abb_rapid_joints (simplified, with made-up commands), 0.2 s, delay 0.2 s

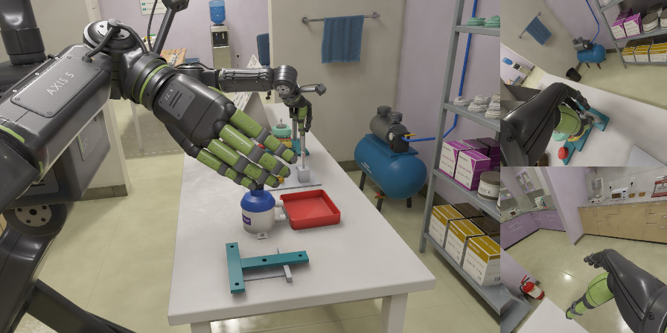R joints 92 80 -60 142 54 -106 141, 418 -345 328, 73 18 -66, 24 -97 0, 96, tips 15 -12 123, 21 106 124, 4 106 125, -13 107 122, -28 104 102. L joints 77 36 -75 63 37 -86 81, 653 369 91, 2 6 -100, -57 -82 -6, 13, tips 20 -32 124, 23 -61 125, 0 -60 125, -9 -39 66, -20 -38 59. Torso joints 436. Base. Camera 355 -784 497, 9 91 -41, 99 -13 -6
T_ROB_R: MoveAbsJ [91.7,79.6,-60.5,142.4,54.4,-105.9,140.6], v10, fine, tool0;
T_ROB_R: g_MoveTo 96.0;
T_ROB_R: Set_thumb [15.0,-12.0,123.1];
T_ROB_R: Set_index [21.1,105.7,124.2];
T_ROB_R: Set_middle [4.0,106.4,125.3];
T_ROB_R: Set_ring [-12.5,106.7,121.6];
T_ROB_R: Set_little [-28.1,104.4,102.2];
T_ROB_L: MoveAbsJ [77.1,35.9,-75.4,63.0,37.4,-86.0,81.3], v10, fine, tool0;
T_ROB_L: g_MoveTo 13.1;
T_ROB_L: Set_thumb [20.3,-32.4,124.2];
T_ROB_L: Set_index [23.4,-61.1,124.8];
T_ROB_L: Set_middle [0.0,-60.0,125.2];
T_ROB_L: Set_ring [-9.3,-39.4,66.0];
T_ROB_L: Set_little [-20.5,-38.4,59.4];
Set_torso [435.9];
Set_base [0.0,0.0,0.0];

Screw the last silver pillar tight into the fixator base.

T_ROB_R: MoveAbsJ [91.7,79.6,-60.5,142.5,54.4,-105.9,140.7], v10, fine, tool0;
T_ROB_R: Set_thumb [14.9,-12.0,123.1];
T_ROB_R: Set_index [21.1,105.6,124.2];
T_ROB_R: Set_ring [-12.6,106.7,121.6];
T_ROB_L: MoveAbsJ [77.1,36.0,-75.4,63.2,37.4,-86.0,81.4], v10, fine, tool0;
T_ROB_L: g_MoveTo 0.0;
T_ROB_L: Set_thumb [11.9,-46.0,120.9];
T_ROB_L: Set_index [19.8,-47.0,121.6];
T_ROB_L: Set_middle [4.1,-50.3,122.0];
T_ROB_L: Set_ring [-9.3,-39.4,65.6];
T_ROB_L: Set_little [-20.6,-38.4,59.1];
Set_base [0.1,-0.1,0.0];
